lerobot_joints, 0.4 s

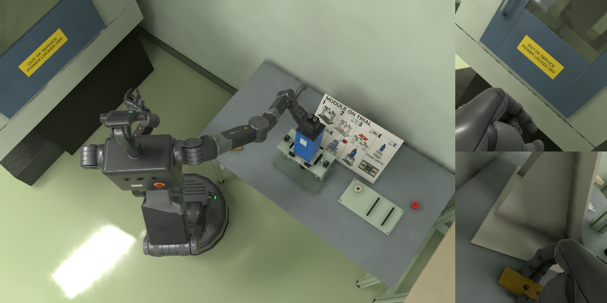R joints 50 60 -70 36 52 -76 131, 336 -753 15, 11 -15 -98, -79 -62 1, 21, tips 15 30 123, 24 65 125, 6 66 124, -9 40 59, -21 40 53. L joints 15 2 -48 123 -70 -101 132, 436 120 278, 97 1 -24, 1 -100 -1, 3, tips 15 -33 124, 16 -60 125, 6 -44 74, -10 -40 66, -22 -39 59. Torso joints 324. Base. Camera -633 -527 2026, 37 9 -92, -2 -99 -10
{"right_j1.pos": 50.1, "right_j2.pos": 60.2, "right_j3.pos": -69.6, "right_j4.pos": 36.0, "right_j5.pos": 52.3, "right_j6.pos": -76.4, "right_j7.pos": 131.0, "right_grip.pos": 22, "right_thumb_x.pos": 15.4, "right_thumb_y.pos": 29.8, "right_thumb_z.pos": 123.4, "right_index_x.pos": 24.0, "right_index_y.pos": 65.4, "right_index_z.pos": 124.7, "right_middle_x.pos": 6.2, "right_middle_y.pos": 65.8, "right_middle_z.pos": 124.0, "right_ring_x.pos": -9.5, "right_ring_y.pos": 40.3, "right_ring_z.pos": 58.5, "right_little_x.pos": -21.1, "right_little_y.pos": 39.6, "right_little_z.pos": 53.1, "left_j1.pos": 15.1, "left_j2.pos": 1.6, "left_j3.pos": -48.3, "left_j4.pos": 122.9, "left_j5.pos": -70.1, "left_j6.pos": -101.1, "left_j7.pos": 132.0, "left_grip.pos": 4, "left_thumb_x.pos": 15.3, "left_thumb_y.pos": -33.5, "left_thumb_z.pos": 124.3, "left_index_x.pos": 15.8, "left_index_y.pos": -59.6, "left_index_z.pos": 125.2, "left_middle_x.pos": 6.4, "left_middle_y.pos": -44.0, "left_middle_z.pos": 74.3, "left_ring_x.pos": -9.7, "left_ring_y.pos": -40.4, "left_ring_z.pos": 65.7, "left_little_x.pos": -21.5, "left_little_y.pos": -39.4, "left_little_z.pos": 59.4, "t1.pos": 324.1, "forward.pos": 0.0, "left.pos": 0.0, "turn_left.pos": 0.0}

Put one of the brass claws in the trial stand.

{"right_j1.pos": 50.9, "right_j2.pos": 68.3, "right_j3.pos": -72.5, "right_j4.pos": 53.1, "right_j5.pos": 53.7, "right_j6.pos": -80.4, "right_j7.pos": 137.1, "right_grip.pos": 6, "right_thumb_x.pos": 16.1, "right_thumb_y.pos": 40.7, "right_thumb_z.pos": 120.4, "right_index_x.pos": 22.5, "right_index_y.pos": 57.8, "right_index_z.pos": 123.2, "right_middle_x.pos": 6.0, "right_middle_y.pos": 59.8, "right_middle_z.pos": 122.4, "right_ring_x.pos": -10.0, "right_ring_y.pos": 41.7, "right_ring_z.pos": 56.4, "right_little_x.pos": -21.2, "right_little_y.pos": 40.8, "right_little_z.pos": 51.5, "left_j1.pos": 15.1, "left_j2.pos": 1.6, "left_j3.pos": -48.2, "left_j4.pos": 123.0, "left_j5.pos": -70.0, "left_j6.pos": -101.1, "left_j7.pos": 131.9, "left_grip.pos": 3, "left_thumb_x.pos": 15.3, "left_thumb_y.pos": -33.3, "left_thumb_z.pos": 124.0, "left_index_x.pos": 15.7, "left_index_y.pos": -60.0, "left_index_z.pos": 125.2, "left_middle_x.pos": 6.4, "left_middle_y.pos": -43.9, "left_middle_z.pos": 74.3, "left_ring_x.pos": -9.7, "left_ring_y.pos": -40.4, "left_ring_z.pos": 65.8, "left_little_x.pos": -21.4, "left_little_y.pos": -39.4, "left_little_z.pos": 59.5, "t1.pos": 324.0, "forward.pos": 0.0, "left.pos": 0.0, "turn_left.pos": 0.0}
